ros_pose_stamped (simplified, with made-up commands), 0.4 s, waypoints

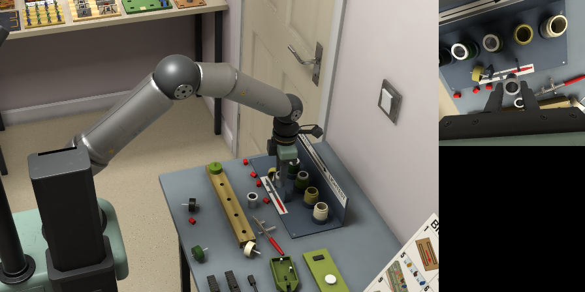R 63 -582 111, 0 1 -100, -99 16 0, 30. Base. Camera -1084 -27 1241, 74 -24 -63, -30 -95 1
pose: {position: {x: 0.0626, y: -0.5817, z: 0.1114}, orientation: {x: -0.649, y: 0.761, z: 0.001, w: 0.002}}
gripper: {position: 0.0301}
base: {forward: 0.0000, left: 0.0000, turn_left: 0.000}

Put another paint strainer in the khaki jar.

pose: {position: {x: 0.0229, y: -0.6553, z: 0.1272}, orientation: {x: -0.702, y: 0.712, z: 0.003, w: 0.001}}
gripper: {position: 0.0284}
base: {forward: -0.0002, left: 0.0000, turn_left: 0.000}
